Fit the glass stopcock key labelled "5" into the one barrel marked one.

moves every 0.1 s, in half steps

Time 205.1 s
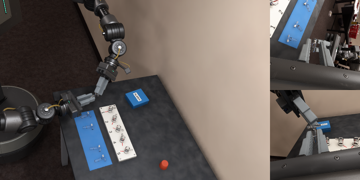C548 R500725426581509558559498419012e391698358 L505722428472556422451422461021e486672537

L494506497
L496502497
hold
L500500500500500500479
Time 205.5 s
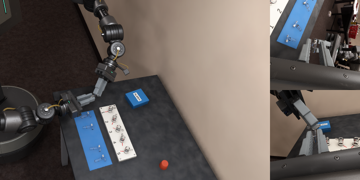C548 R500725426581509558559498419012e391698358 L504722428473555421452421462021e486673536

L498500501
hold
hold
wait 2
R500500500500500500518
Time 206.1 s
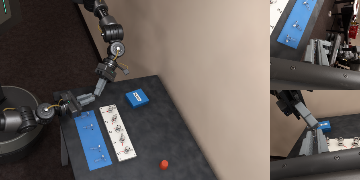C548 R500725426581509558559498419012e391698358 L504722428473555421452421462006e486673537

hold
hold
hold
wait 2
R495498498
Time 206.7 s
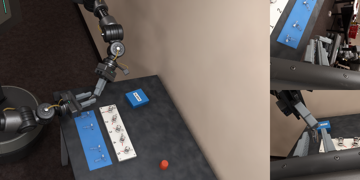C548 R500725426581509558559498419030e391698358 L504722428473555421452421462006e486673537

R486498491
R471496479
R455494467
R446494458 L502500499503500496500
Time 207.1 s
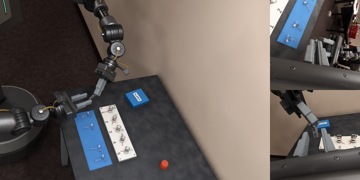C548 R495724422581509558559498419030e385697354 L504722428473555421452421462006e486673537

R443494458503498501500 L505502502505500493500
R451494463504496503500e450484474 L511506503509502486500
R465494473e468482483 L517510502513504482500
R481496485 L522512504517504477500e490460469
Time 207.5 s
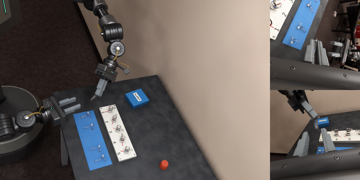C548 R484723414580509560560500420030e375694349 L506724428477562425444428458006e485669534

R492500493500498500500 L522512504519502472500e489456472
L525512505519502472500e488462470
L525514505519504472500e486468465
L526512506521504471500e484466466
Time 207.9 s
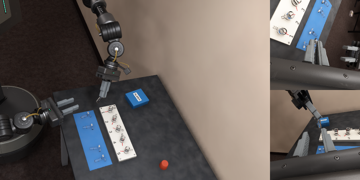C548 R483723413579509560561500420030e374693349 L511726429487574434432444452006e483661527

L526512506521504471500
L526510506519504472500
L525512505519504472500
L525512505519504472500
